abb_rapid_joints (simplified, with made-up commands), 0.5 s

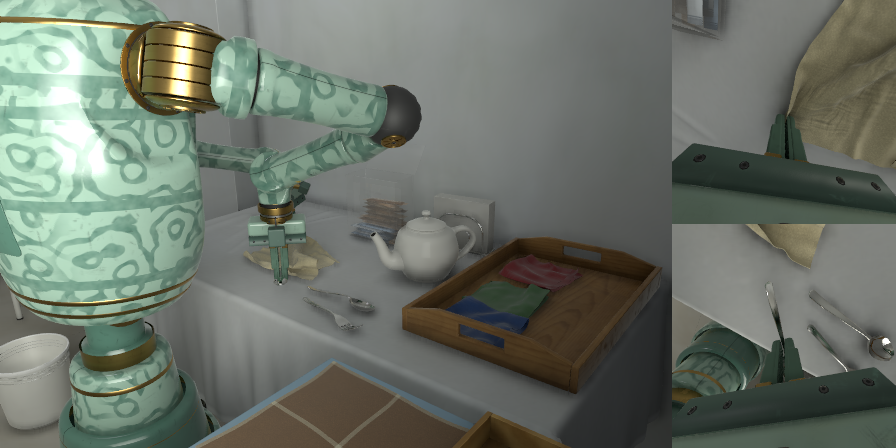R joints 82 27 -118 120 80 -80 79, 310 -92 61, 2 3 -100, 73 -68 -1, 5. L joints 56 25 -70 70 69 -75 -24, 576 159 24, 28 -9 -96, -96 -2 -28, 2. Torso joints 347. Base. Camera -332 -884 495, 68 66 -31, 69 -72 -5
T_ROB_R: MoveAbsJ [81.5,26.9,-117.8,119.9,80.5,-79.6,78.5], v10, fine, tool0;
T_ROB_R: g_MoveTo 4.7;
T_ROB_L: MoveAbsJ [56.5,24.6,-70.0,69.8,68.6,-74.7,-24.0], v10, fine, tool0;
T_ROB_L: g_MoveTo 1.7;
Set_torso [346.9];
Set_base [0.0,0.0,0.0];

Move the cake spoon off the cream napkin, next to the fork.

T_ROB_R: MoveAbsJ [82.3,30.0,-120.2,122.0,78.8,-77.6,57.0], v50, fine, tool0;
T_ROB_R: g_MoveTo 4.2;
T_ROB_L: g_MoveTo 2.9;
